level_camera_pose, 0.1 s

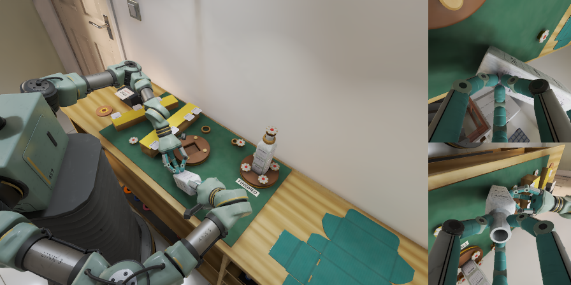R -23 704 415, -39 69 61, -4 -67 74, 23, tips 0 -19 146, 16 11 146, -17 11 146. L -111 810 560, 36 72 -60, 92 -38 10, 7, tips 0 11 145, 10 -5 145, -11 -6 145. Base. Camera 898, 3 75 66, 100 -4 0
R494676354461569561496433574023t500500500i500500500m500500500 L472703390536572440592462510007t500500500i500500500m500500500 B500500500

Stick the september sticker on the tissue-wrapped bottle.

R494676354461570560496433574008t502519490i476485484m525488485 L471706392536572440592463511016t500505500i504497500m496497500
